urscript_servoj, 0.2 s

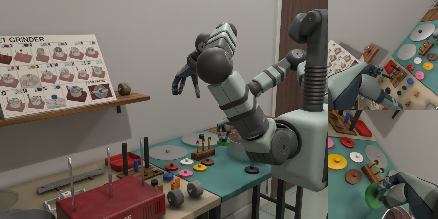R joints 139 21 45 120 45 8 -5, 496 -103 105, 0 0 -100, 99 12 0, 7, tips 13 28 104, 20 48 105, 6 48 105, -8 34 48. L joints 170 40 64 107 84 -31 -28, 401 212 369, 0 0 -100, -100 0 0, 81, tips 13 10 103, 18 -89 104, 3 -89 105, -11 -90 102. Torso joints 628. Base. Camera -404 984 573, 75 -62 -23, -64 -77 -2
servoj([2.4303, 0.3636, 0.7848, 2.0904, 0.7804, 0.1477, -0.0899]) # right
rq_move(232) # right
set_thumb([0.013, 0.028, 0.104]) # right
set_index([0.020, 0.048, 0.105]) # right
set_middle([0.006, 0.048, 0.105]) # right
set_ring([-0.008, 0.034, 0.048]) # right
servoj([2.9675, 0.6947, 1.1131, 1.8747, 1.4642, -0.5468, -0.4945]) # left
rq_move(0) # left
set_thumb([0.013, 0.010, 0.103]) # left
set_index([0.018, -0.089, 0.104]) # left
set_middle([0.003, -0.089, 0.105]) # left
set_ring([-0.011, -0.090, 0.102]) # left
set_torso([0.628])
set_base([0.000, 0.000, 0.0000])

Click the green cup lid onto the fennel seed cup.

servoj([2.5517, 0.5265, 0.7681, 2.1522, 0.7935, 0.0522, -0.2286]) # right
rq_move(255) # right
set_thumb([0.013, 0.039, 0.101]) # right
set_index([0.019, 0.043, 0.103]) # right
set_middle([0.005, 0.043, 0.103]) # right
set_ring([-0.008, 0.035, 0.047]) # right
servoj([2.9654, 0.6907, 1.1132, 1.8720, 1.4630, -0.5466, -0.4938]) # left
